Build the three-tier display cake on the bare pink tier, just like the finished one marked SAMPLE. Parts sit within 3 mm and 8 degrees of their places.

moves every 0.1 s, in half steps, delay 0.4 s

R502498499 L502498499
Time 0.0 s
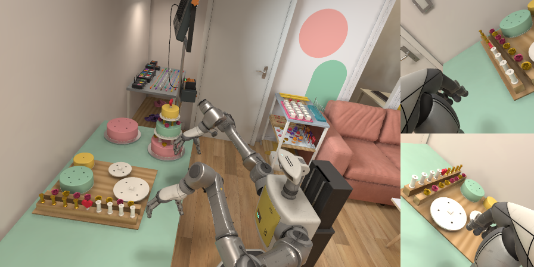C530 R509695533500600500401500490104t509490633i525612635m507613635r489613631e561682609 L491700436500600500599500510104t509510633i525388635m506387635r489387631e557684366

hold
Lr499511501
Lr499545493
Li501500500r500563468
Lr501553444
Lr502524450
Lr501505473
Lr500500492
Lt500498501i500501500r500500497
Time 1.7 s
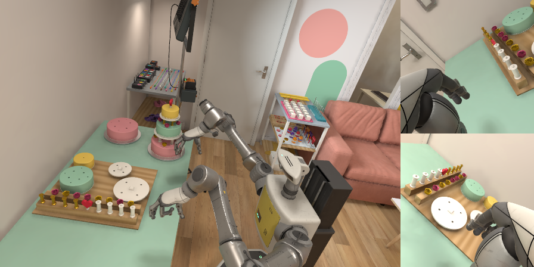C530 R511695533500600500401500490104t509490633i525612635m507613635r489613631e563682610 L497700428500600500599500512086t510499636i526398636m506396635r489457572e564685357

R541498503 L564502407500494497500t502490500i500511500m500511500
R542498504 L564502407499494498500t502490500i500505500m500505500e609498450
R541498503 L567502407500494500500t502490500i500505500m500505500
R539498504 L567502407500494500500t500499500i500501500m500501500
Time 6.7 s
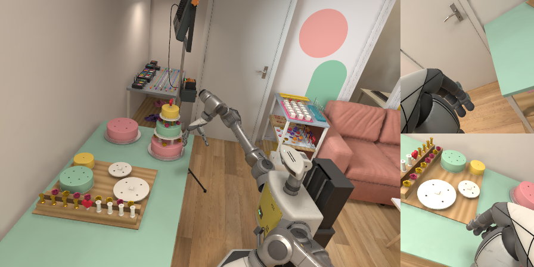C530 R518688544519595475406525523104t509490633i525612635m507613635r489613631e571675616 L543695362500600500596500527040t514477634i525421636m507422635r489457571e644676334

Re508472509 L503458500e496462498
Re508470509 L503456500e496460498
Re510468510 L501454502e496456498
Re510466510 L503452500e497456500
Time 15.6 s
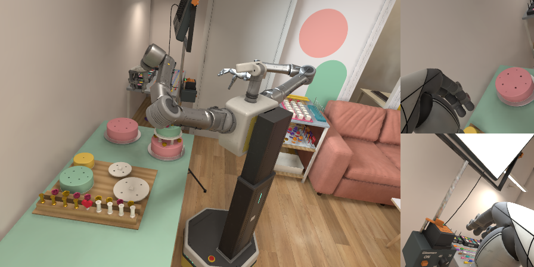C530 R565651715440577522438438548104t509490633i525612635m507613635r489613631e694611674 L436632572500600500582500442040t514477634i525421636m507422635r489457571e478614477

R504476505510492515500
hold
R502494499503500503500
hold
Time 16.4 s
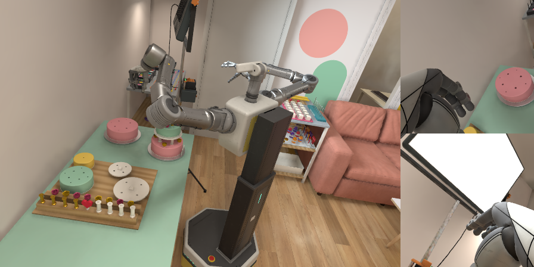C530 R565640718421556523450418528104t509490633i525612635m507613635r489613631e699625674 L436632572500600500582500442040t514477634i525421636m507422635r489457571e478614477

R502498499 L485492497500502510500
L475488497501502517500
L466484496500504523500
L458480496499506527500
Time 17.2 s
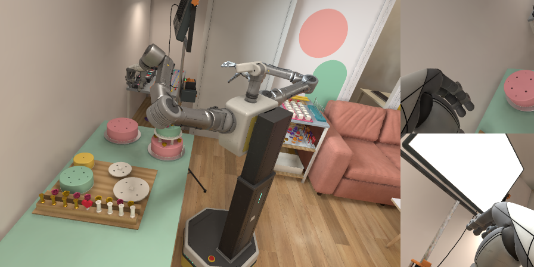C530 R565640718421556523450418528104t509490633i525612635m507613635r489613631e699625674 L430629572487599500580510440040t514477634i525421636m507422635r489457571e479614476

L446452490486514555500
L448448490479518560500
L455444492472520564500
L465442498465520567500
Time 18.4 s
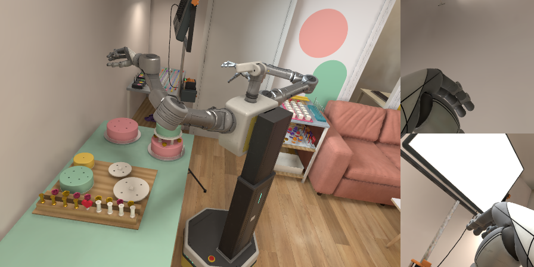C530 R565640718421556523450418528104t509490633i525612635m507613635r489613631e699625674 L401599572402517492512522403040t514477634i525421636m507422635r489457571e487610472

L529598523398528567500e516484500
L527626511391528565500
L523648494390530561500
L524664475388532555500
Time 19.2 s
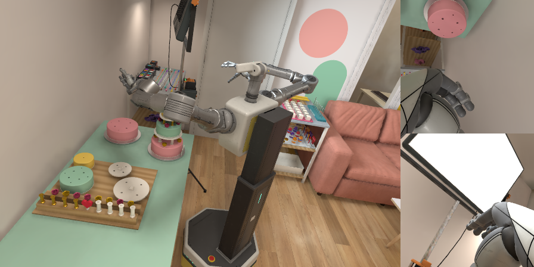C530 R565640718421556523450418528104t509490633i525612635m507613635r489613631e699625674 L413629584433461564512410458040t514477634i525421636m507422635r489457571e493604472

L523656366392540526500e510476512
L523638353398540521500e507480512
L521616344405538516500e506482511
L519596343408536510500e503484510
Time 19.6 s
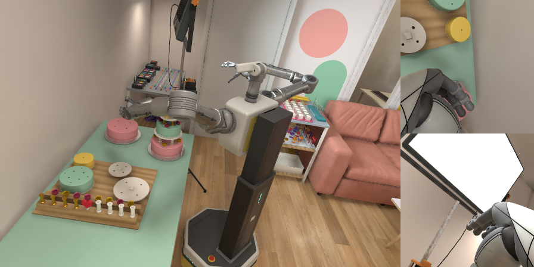C530 R565640718421556523450418528104t509490633i525612635m507613635r489613631e699625674 L419668570462509592540412525040t514477634i525421636m507422635r489457571e496600473

L517576342413534506500e503486510
L516556348421532505500e503486510
L515538359430530500500e503488507
L513524373438526499500
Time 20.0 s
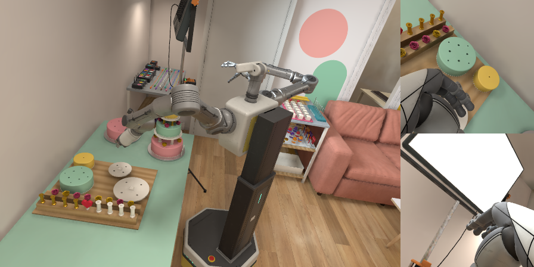C530 R565640718421556523450418528104t509490633i525612635m507613635r489613631e699625674 L425698539481565574563451560040t514477634i525421636m507422635r489457571e498596475

L510514392446520500500
L508506408455518498500
L508500427465514498500
L506498444473510499500e503498500
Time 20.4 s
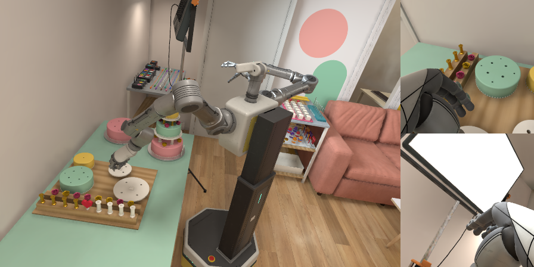C530 R565640718421556523450418528104t509490633i525612635m507613635r489613631e699625674 L428711507493594533579485560040t514477634i525421636m507422635r489457571e499593476

L504498463482506499500
L502498483490504500500
hold
hold
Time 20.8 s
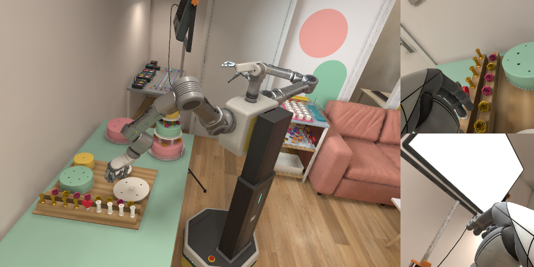C530 R565640718421556523450418528104t509490633i525612635m507613635r489613631e699625674 L430712488496600504586501552040t514477634i525421636m507422635r489457571e499592478

hold
hold
hold
hold
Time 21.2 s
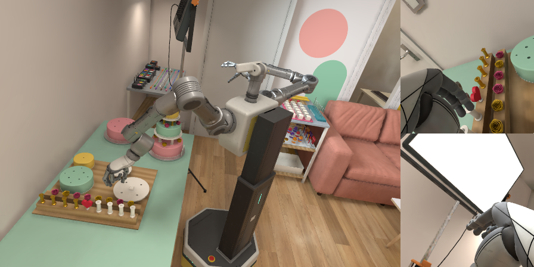C530 R565640718421556523450418528104t509490633i525612635m507613635r489613631e699625674 L430712484496600498587505549040t514477634i525421636m507422635r489457571e499592477

hold
R494506492495504494500e493490508 L516512497t500499500i500501500m500501500
R482516484488508489500e483478517 L532526495
R467524475483510483500e471470531 L548542489
R458532467478514479500e460470546 L560554488
R454536465474516477500 L562560488500498500500
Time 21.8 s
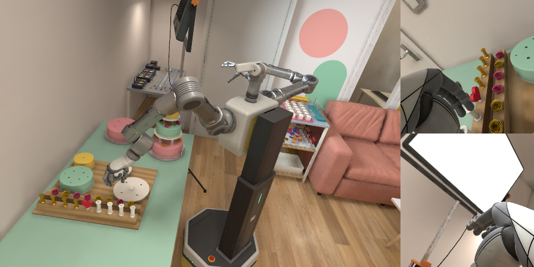C530 R565641717422558523449419529104t509490633i525612635m507613635r489613631e699624674 L431713484496600498587504549040t514477634i525421636m507422635r489457571e499592477

R455538464474516477500 L558558489
R455538467472516479500 L543548493
R456538468472518481500 L527538496
R456538468471520483500 L513520497
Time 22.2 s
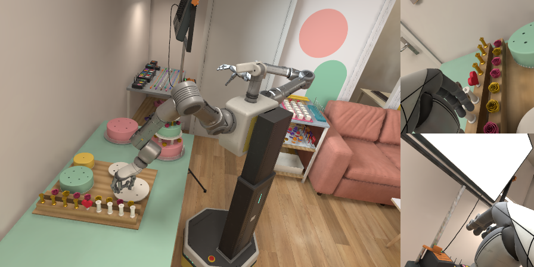C530 R557648712433571520442433546104t509490633i525612635m506613635r489613631e691618683 L442724482496600498587505550038t514477634i525422636m507423635r489457571e498597474

R458538467470520486500
R459538469470518486500 L502498499
R460538470469518487500
R459536472468520490500
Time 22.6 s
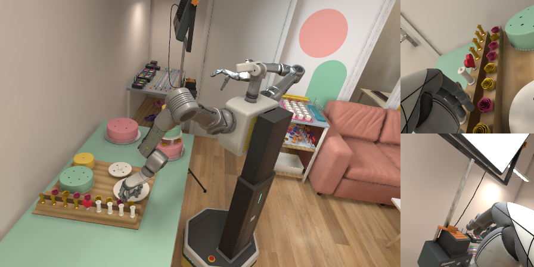C530 R548657705446583512441452566104t509490633i525612635m506613635r489613631e676616698 L448732481496600498587504550038t514477634i525422636m507423635r489457571e494602472

R459536472470520491500
R460538470470520491500
R462538472468520492500
R463538473468522495500
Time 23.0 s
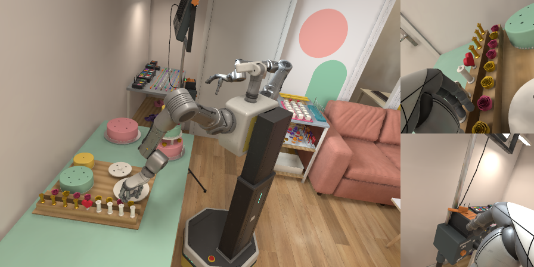C530 R540665698454589499448474582104t509490633i525612635m506613635r489613631e656615709 L448732481496600498586504550038t514477634i525422636m507423635r489457571e494602472

R463538473469522497500
R465538472469522500500e429514517
R465538472469522500500
R467538472469522500500
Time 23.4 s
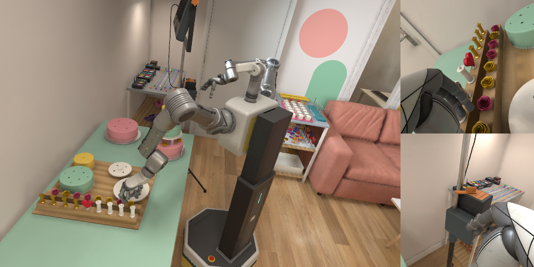C530 R531673692458589485460497592104t509490633i525612635m506613635r489613631e639616716 L448732481496600498586504550038t514477634i525422636m507423635r489457571e494602472

R467538472468522502500
R466538474468524502500
R466536474470524504500
R464532475471524503500
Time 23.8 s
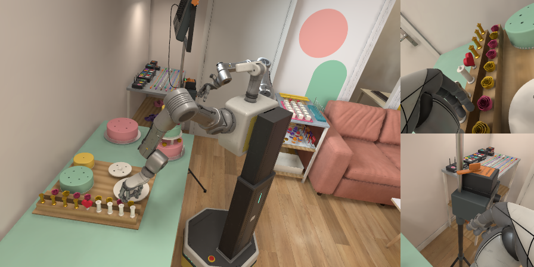C530 R523681685455585472476519595104t509490633i525612635m506613635r489613631e625620719 L448732481496600498586504550038t514477634i525422636m507423635r489457571e494602472

R461528477470524501500
R455518482470526498500
R449512488470526498500
R442500493471524495500e444514494
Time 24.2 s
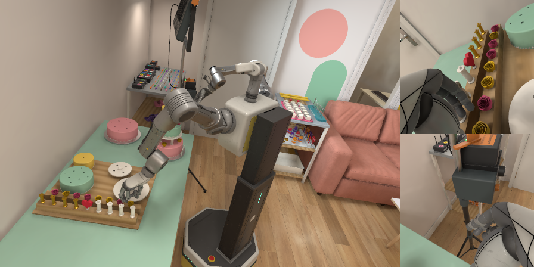C530 R515689679448577462491539592104t509490633i525612635m506613635r489613631e614627721 L448732481496600498586504550038t514477634i525422636m507423635r489457571e494602472

R436488498471524493500
R428474507471522490500
R424468510470520488500
R419464514468518490500
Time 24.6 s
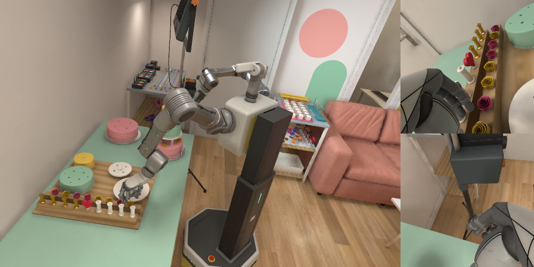C530 R503692676443569456509558581104t509490633i525612635m506613635r489613631e603632721 L448732481496600498586504550038t514477634i525422636m507423635r489457571e494602472

R417464516465518492500
R415462515466516496500
R415460515464516501500
R415460515465516505500
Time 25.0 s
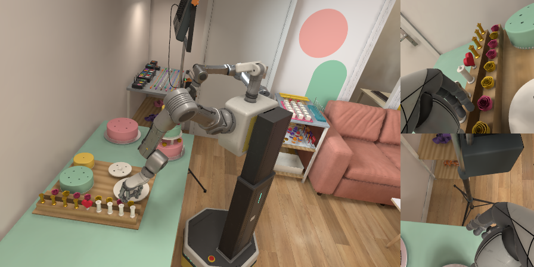C530 R487686678442564450525572564104t509490633i525612635m506613635r489613631e589634718 L448732481496600498586504550038t514477634i525422636m507423635r489457571e494602472

R417464516468516508500
R432470511476514509500
R452478508483510508500
R477486503
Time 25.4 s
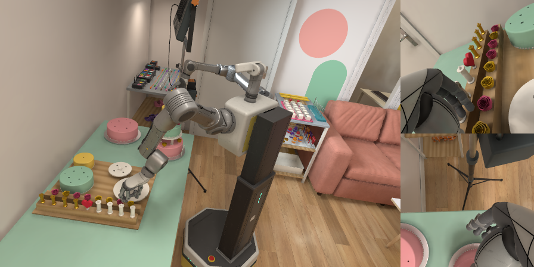C530 R468677680437552442533585541104t509490633i525612635m506613635r489613631e576638713 L448732481496600498586504550038t514477634i525422636m507423635r489457571e494602472

R496494501498502504500
hold
hold
hold
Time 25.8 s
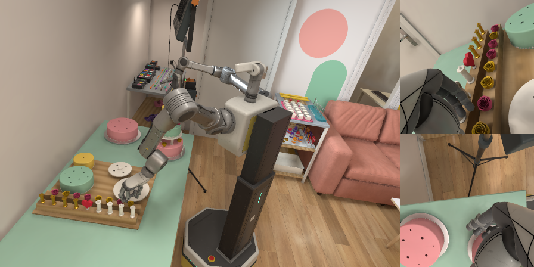C530 R457673682431542440532591527104t509490633i525612635m506613635r489613631e568641709 L448732481496600498586504550038t514477634i525422636m507423635r489457571e494602472

hold
L503516500
L503534500
L503542500
L503536500
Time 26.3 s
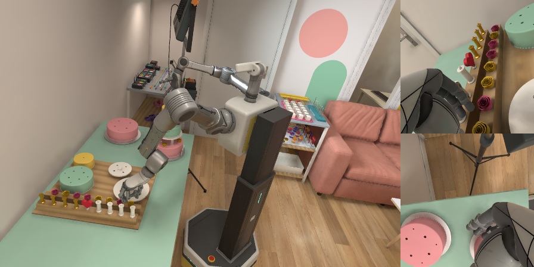C530 R457672682431541441531591527104t509490633i525612635m506613635r489613631e569641709 L448732481496600498586504550038t514477634i525422636m507423635r489457571e494602472

L503522500
hold
hold
Lt500499500i500503500m500502500
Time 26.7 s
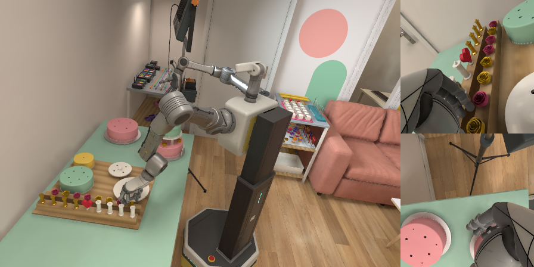C530 R457672682431541441531591527104t509490633i525612635m506613635r489613631e569641709 L448739481496600498586504550038t514477634i525422636m507423635r489457571e488608472

Lt501496500i500506500m500505500
Li500506500m500505500
Lt501496500i500506500m500505500
R503498500 Lt501497500i500506500m500505500
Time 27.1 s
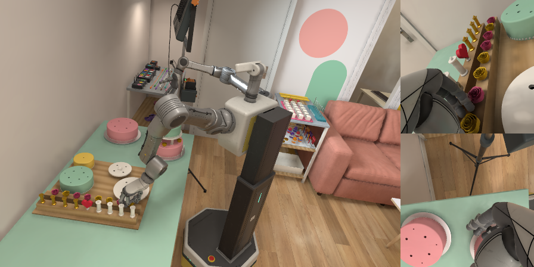C530 R457672682431541441531591527104t509490633i525612635m506613635r489613631e569641709 L448741481496600498586504550038t514477634i525422636m507423635r489457571e487609472

Lt501497500i500506500m500505500
Lt501496501i500506500m500505500
Lt500498499i500502499m500501499
Lt500493498i499504498m500503498r500499498
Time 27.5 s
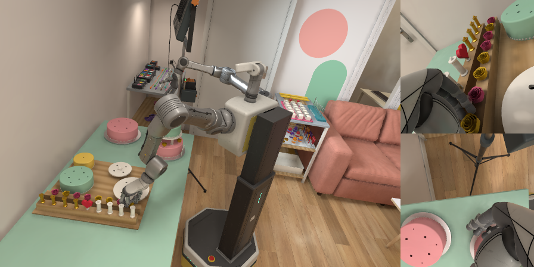C530 R457672682431541441531591527104t509490633i525612635m506613635r489613631e569641709 L448741481496600498586504550027t515472634i525430636m507429635r489457571e487609472

Lt501488496i499506497m500505497r500500497
L504494499t501487497r500500497
L504474499t501487497i499507498m500506498r500500497
L503452503t501488497r500500497
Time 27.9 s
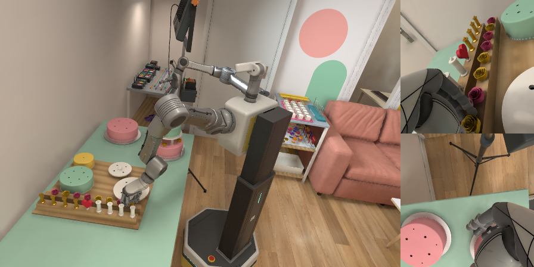C530 R457672682431541441531591527104t509490633i525612635m506613635r489613631e569641709 L448740481496600498586504550024t515472634i526433636m507431636r489457571e487609472

L497434515500502500500t501488497r500500497
R506498501 L491430533500506500500t501488497r500499497
L476446563500510500500t501488497r500499497e520480502
L463468591502514499500t501488497r500499497
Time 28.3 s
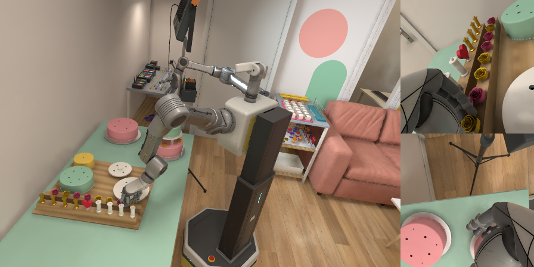C530 R456672682431541441531591527104t509490633i525612635m506613635r489613631e569641709 L448738481496600497586504550022t515470634i526433635m507432635r489456567e491606472

L456484608502516499500t501488497r500499497
L456492608501516502500t501488497
L459494608501516502500t501488497r500499499
L460492610501516502500t501488497r500499499
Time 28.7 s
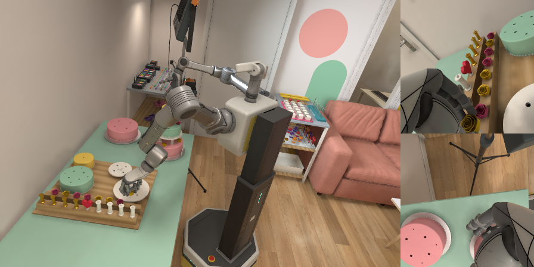C530 R457672682431541441531591527104t509490633i525612635m506613635r489613631e569641709 L444726490496600497589505546022t515470634i526433635m507432635r489456563e495601473

L460492610501516502500t501488497
L457492609501516502500t501488497
L458492606500516500500t501488497
L459492608500516500500t501488497
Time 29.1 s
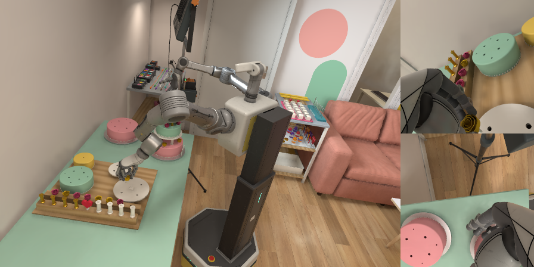C530 R457673682431541441531591527104t509490633i525612635m506613635r489613631e569641709 L435724513496600498593504536022t515470634i526433635m507432635r489454561e485608475

L459492608503516500500t501488497
L459492608503516500500t501488497
L457492609501516502500t501488497
L460492610501516502500t501488497
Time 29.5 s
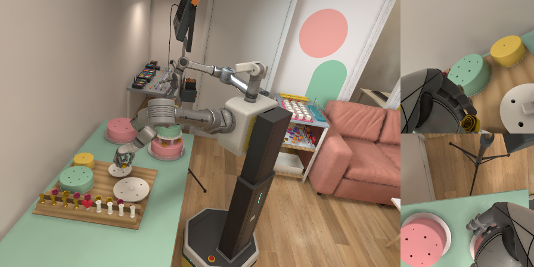C530 R457672682431541441531591527104t509490633i525612635m506613635r489613631e569641709 L425723535496600498597504525022t515470634i526433635m507432635r489454560e472619479

L459492608501516502500t501488497e444550564
L459492608501516502500t501488497
L459490608501516502500t501488497
L460492607501516502500t501488497
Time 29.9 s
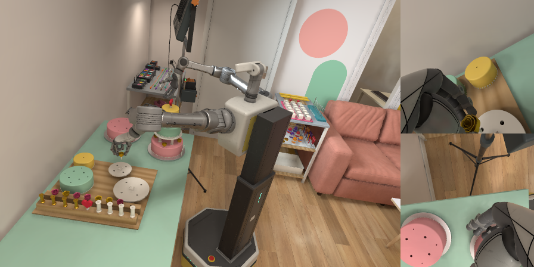C530 R457672682431541441531591527104t509490633i525612635m506613635r489613631e569641709 L416722558497600499599504514022t515470634i526433635m507432635r489454560e460631488

L459492608501516502500t501488497
L459492608501516502500t501488497
L459492608501516502500t501488497
L459490608503516503500t501488497
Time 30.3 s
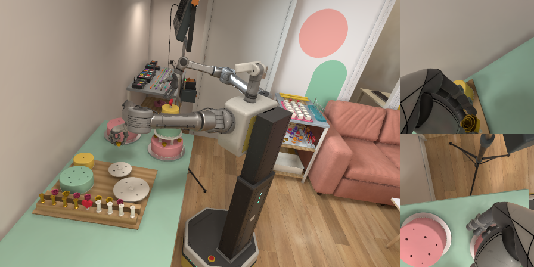C530 R457672682431541441531591527104t509490633i525612635m506613635r489613631e569641709 L407720580497600499600503503022t515470634i526433635m507432635r489454560e450640503

L458490606503514503500t501488497
L458492606501514504500t501488497
L458492606500516503500t501488497
L459492608501516502500t501488497
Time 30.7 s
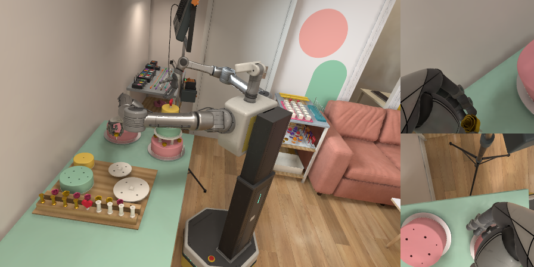C530 R457672682431541441531591527104t509490633i525612635m506613635r489613631e569641709 L398719603497600500600503491022t515470634i526433635m507432635r489454560e443647520

L458492606501516502500t501488497
L458494606503516503500t501488497
L458496604503514503500t501488497
L462502596503514503500t501488497
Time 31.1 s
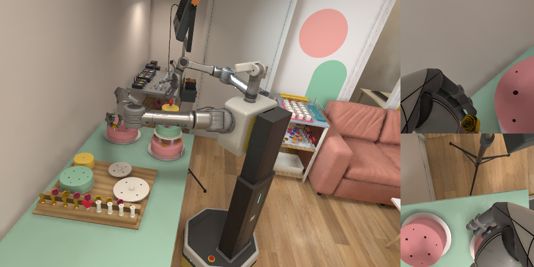C530 R457672682431541441531591527104t509490633i525612635m506613635r489613631e569641709 L388718625497600500598503480022t515470634i526433635m507432635r489454560e440652539

L473516571503510503500t501487497
L484526541503506503500t501487497
L493520513t501487497
Lt501488497
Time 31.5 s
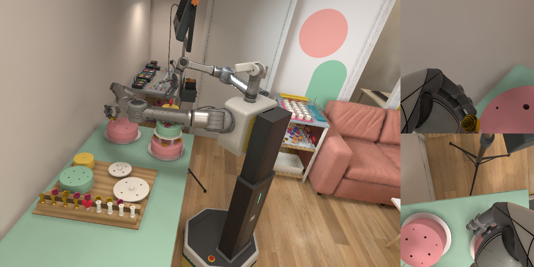C530 R457672682431541441531591527104t509490633i525612635m506613635r489613631e569641709 L379717648497600500595503470022t515470634i526433635m507432635r489454560e441656562

Lt501488497
L503498497t501488497
L504500499t501487497
L503508497t501487497
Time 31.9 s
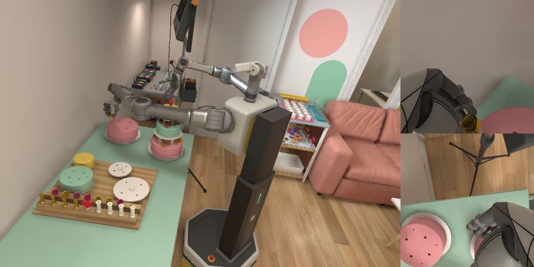C530 R457673682431541441531591527104t509490633i525612635m506613635r489613631e569641709 L376721656497600501594503466022t515470634i526433635m507432635r489454560e443659569

L501516494t501487497
L499526496t501488497
L500530497t501488497
L504532499t501487497
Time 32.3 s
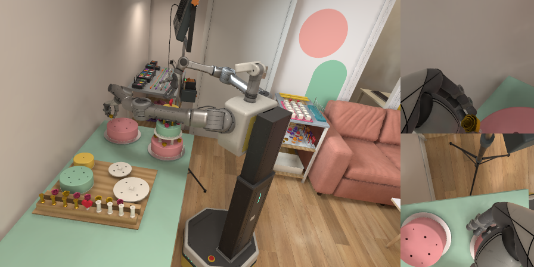C530 R457672682431541441531591527104t509490633i525612635m506613635r489613631e569641709 L376722656496600502594504466022t515470634i526433635m507432635r489454560e443659569

L504528499t501490498i499505499m500504499
L504516499t500497500i500502500m500501500
L503504500t500501500i500499500m500499500
hold
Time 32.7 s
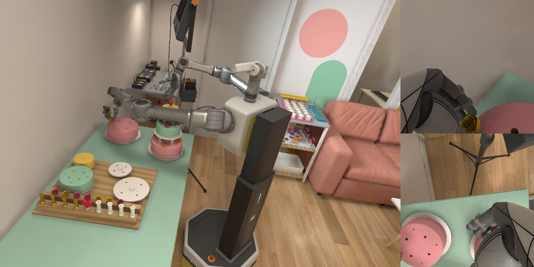C530 R457672682431541441531591527104t509490633i525612635m506613635r489613631e569641709 L375728655496600502594504466022t515470634i526433635m507432635r489454560e444662570

Lt500501500
Li500499500m500499500
Lt500503500i500497500m500497500
Lt499505500i500493500m500494500r500501503
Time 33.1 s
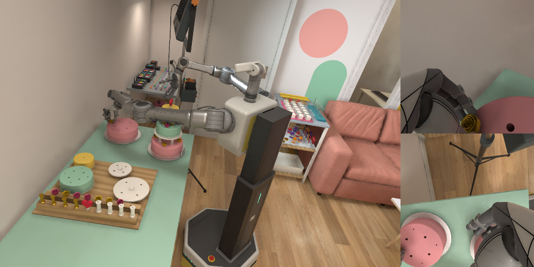C530 R457672682431541441531591527104t509490633i525612635m506613635r489613631e569641709 L375731655496600502594504466024t515472634i526432636m507431635r489454560e444664571

Lt499505500i500493500r500502506
Lt500502500r500503507
L506492498r500502507
L505472493r500500505
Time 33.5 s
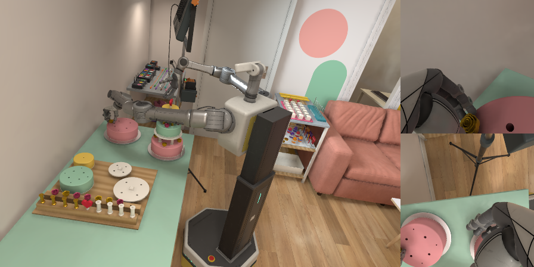C530 R457673682431541441531591527104t509490633i525612635m506613635r489613631e569641709 L375731655496600502594504466028t515474634i526430635m507428635r489454560e444664571

L507450484500498500500i500498500m500498500
L513446453500494500500r500500502
L520458417500488500500
L523480391500484500500
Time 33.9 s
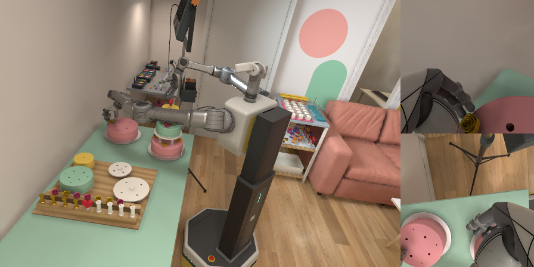C530 R457672682431541441531591527104t509490633i525612635m506613635r489613631e569641709 L375731655496600502594504466037t514477634i526424636m507424635r489457569e444663569

L524494383499482498500
L525502382499482498500
L525504382499484498500
L527504381499484498500
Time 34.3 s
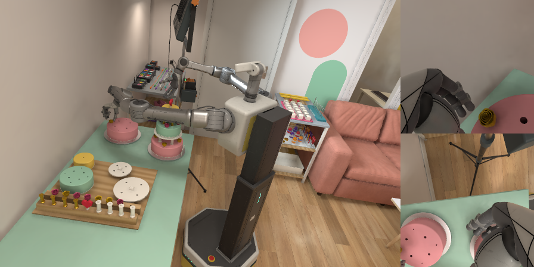C530 R457672682431541441531591527104t509490633i525612635m506613635r489613631e569641709 L378722643495600502596505471038t514477634i526422636m507422635r489457571e440656553

L527504381499482498500
L527504381499482498500
L525504382497482497500
L525504382497482497500
